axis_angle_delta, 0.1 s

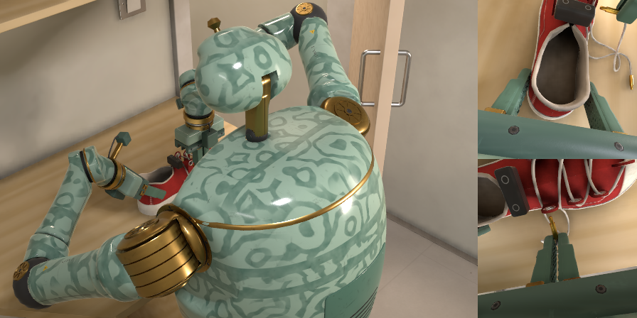R 391 -181 96, 0 1 -100, -8 -100 -1, 5. L 464 -82 59, -4 -74 -67, -100 6 0, 63. Base. Camera -557 746 1041, 55 -61 -57, -75 -66 -1

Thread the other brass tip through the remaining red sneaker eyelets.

right position: 1.0 -0.2 0.3; gripper: 0.1
left position: 0.0 0.0 0.0; rotation: -0.89 -0.45 -0.13 0.1; gripper: 5.4
base: 0.0 0.0 0.0
